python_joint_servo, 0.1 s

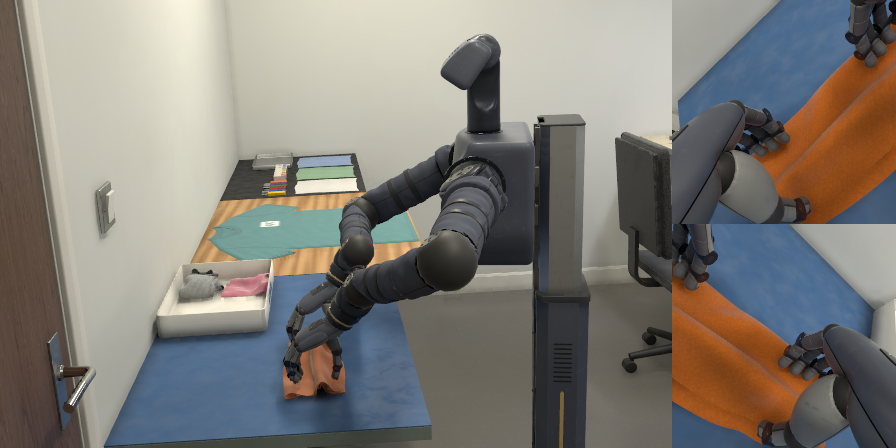R joints 63 2 -93 103 26 -84 83, 417 147 31, 0 3 -100, 94 34 1, 58, tips 15 11 124, 21 83 126, 4 84 125, -12 84 122, -28 86 110. L joints 61 86 -97 136 21 -48 79, 385 300 32, 2 -7 -100, -100 0 -2, 58, tips 15 -10 124, 21 -84 126, 4 -83 126, -12 -84 122, -28 -86 109. Torso joints 675. Base. Camera 41 1770 748, 18 -95 -26, -98 -18 -6
right.servo_j([1.096, 0.038, -1.628, 1.789, 0.447, -1.475, 1.444])
right.gripper.move(0.058)
right.move_thumb(0.015, 0.011, 0.124)
right.move_index(0.021, 0.083, 0.126)
right.move_middle(0.004, 0.084, 0.125)
right.move_ring(-0.012, 0.084, 0.122)
right.move_little(-0.028, 0.086, 0.110)
left.servo_j([1.056, 1.505, -1.691, 2.378, 0.367, -0.844, 1.387])
left.gripper.move(0.058)
left.move_thumb(0.015, -0.010, 0.124)
left.move_index(0.021, -0.084, 0.126)
left.move_middle(0.004, -0.083, 0.126)
left.move_ring(-0.012, -0.084, 0.122)
left.move_little(-0.028, -0.086, 0.109)
torso.move(0.675)
base.move(0.000, 0.000, 0.000)

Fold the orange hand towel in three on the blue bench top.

right.servo_j([1.097, 0.037, -1.631, 1.788, 0.447, -1.474, 1.447])
right.move_thumb(0.015, 0.011, 0.125)
right.move_middle(0.003, 0.084, 0.125)
right.move_ring(-0.012, 0.084, 0.121)
left.servo_j([1.081, 1.504, -1.716, 2.375, 0.366, -0.842, 1.389])
left.move_index(0.021, -0.083, 0.126)
left.move_little(-0.027, -0.086, 0.109)
torso.move(0.701)
